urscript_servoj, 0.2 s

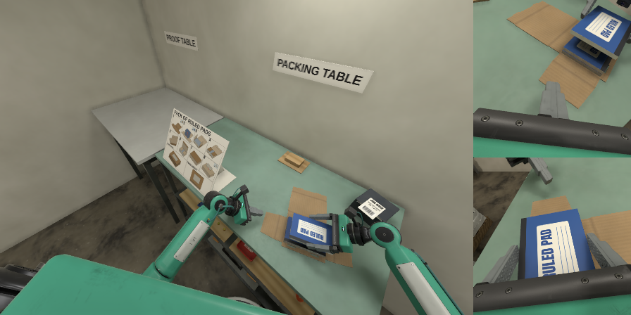R joints -3 39 -10 114 85 -70 118, 448 -204 965, 14 80 -58, 98 -18 -1, 104. L joints 3 10 -23 111 -131 68 -44, 489 -6 948, 27 -77 -57, -94 -34 0, 0. Torso joints 797. Base. Camera 135 15 1592, 71 15 -69, 21 -98 0
servoj([-0.0576, 0.6862, -0.1805, 1.9847, 1.4887, -1.2161, 2.0589]) # right
rq_move(13) # right
servoj([0.0574, 0.1807, -0.4101, 1.9377, -2.2938, 1.1900, -0.7700]) # left
rq_move(255) # left
set_torso([0.797])
set_base([0.000, 0.000, 0.0000])

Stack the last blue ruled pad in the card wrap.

servoj([-0.0538, 0.6755, -0.1918, 1.9721, 1.4786, -1.2107, 2.0514]) # right
rq_move(42) # right
set_base([0.000, 0.000, -0.0001])
